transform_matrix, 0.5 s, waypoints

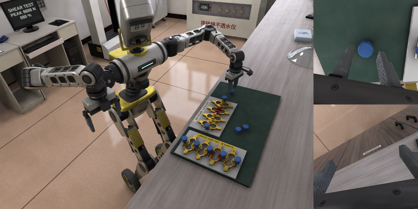R 292 -362 297, 0 0 -100, 0 100 0, 110. L 355 433 59, 0 0 -100, -5 -100 0, 40. Base. Camera 934 -608 881, -61 48 -63, 66 74 -8
right matrix: -1.000 0.001 0.000 0.292 0.001 1.000 -0.002 -0.362 0.000 -0.002 -1.000 0.297; gripper: 0.110
left matrix: 0.999 -0.049 -0.001 0.355 -0.049 -0.999 0.003 0.433 -0.001 -0.003 -1.000 0.059; gripper: 0.040
base: 0.000 0.000 0.000

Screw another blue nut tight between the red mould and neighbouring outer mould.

left matrix: 0.999 -0.052 -0.002 0.356 -0.052 -0.999 0.002 0.433 -0.002 -0.002 -1.000 0.041
